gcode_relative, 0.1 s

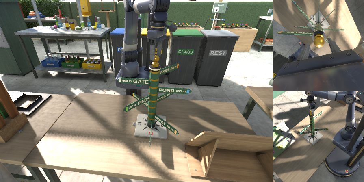R 446 204 484, 0 0 -100, 90 -43 1, 64. Base. Camera 1167 200 729, -84 -11 -54, -13 99 0

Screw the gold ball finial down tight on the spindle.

G91 G1 X-14.0 Y-6.0 Z16.9
